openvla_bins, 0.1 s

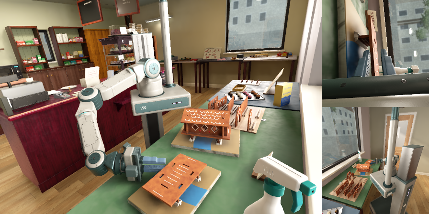R 4 193 580, 99 -1 -11, -5 -92 -39, 20. Base. Camera 431, -10 -93 -34

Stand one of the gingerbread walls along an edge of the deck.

124 118 129 132 128 129 46 128 128 128
